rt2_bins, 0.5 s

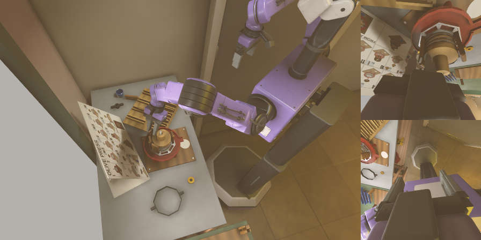R 259 40 432, 0 0 -100, 0 -100 0, 94. L 396 459 164, -11 41 -91, -97 -26 0, 24. Base. Camera -37 732 1085, 35 -38 -86, -71 -70 2

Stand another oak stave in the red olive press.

0 128 128 128 128 128 128 0 135 104 145 144 122 81 190 128 128 128
